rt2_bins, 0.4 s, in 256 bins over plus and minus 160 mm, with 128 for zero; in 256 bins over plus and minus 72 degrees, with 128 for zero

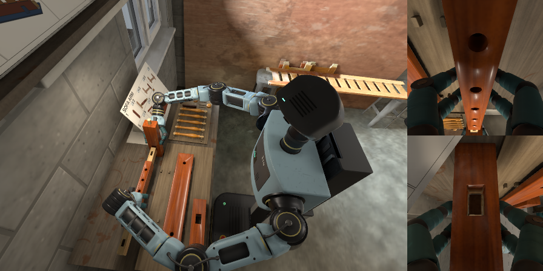R 592 -173 913, -1 83 -56, -100 -1 0, 53, tips 19 -34 131, 19 36 131, -19 35 131, -19 -34 131. L 591 122 891, 0 -35 -94, 100 1 0, 25, tips 19 21 130, 19 -21 130, -19 -21 130, -19 21 131. Base. Camera 323 381 1742, 2 -60 -80, -99 -10 5

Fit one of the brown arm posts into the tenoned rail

0 128 128 128 128 128 128 167 128 128 128 128 128 129 128 128 128 128 128 129 128 121 129 128 127 128 231 128 128 128 128 128 128 128 128 128 128 128 128 128 128 128
